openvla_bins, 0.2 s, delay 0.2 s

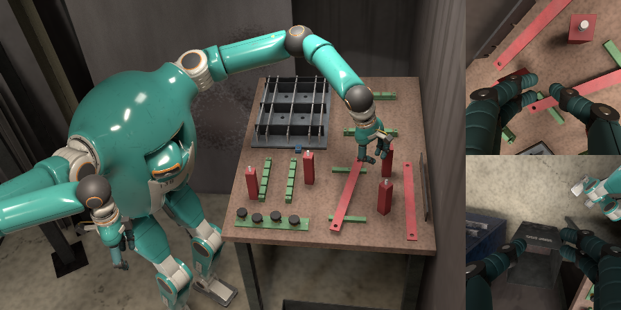R -260 243 1261, 14 71 69, -6 -69 72, 39, tips 0 -29 146, 12 27 147, -12 27 147. L 417 5 1512, 37 65 67, -75 63 -19, 13, tips 0 15 145, 12 -14 147, -12 -15 147. Base. Camera 1267, -14 -71 -69

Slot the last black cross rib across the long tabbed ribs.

128 128 128 128 128 128 80 128 128 128 128 128 128 128 128 128 163 142 129 147 177 142 26 128 128 128 128 128 128 128 128 128 128 128 128
